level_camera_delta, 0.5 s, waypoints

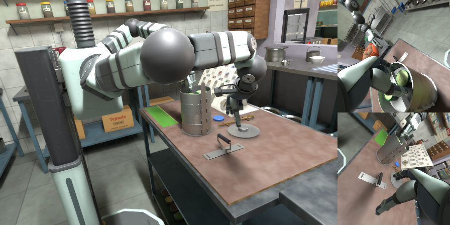R 185 292 635, 1 100 1, 0 -1 100, 81, tips 13 -10 103, 20 89 104, 5 90 105, -8 34 55. L 57 260 932, 0 100 1, -39 -1 92, 38, tips 12 -4 105, 12 -74 105, 5 -36 60, -8 -34 54. Base. Camera 1268, -3 37 93, 100 9 0

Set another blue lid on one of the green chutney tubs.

R500500501500500500500t500499500i500500500r500500499 L450480580503487494509t500506500i500494500m500500502r500500500 B500500500
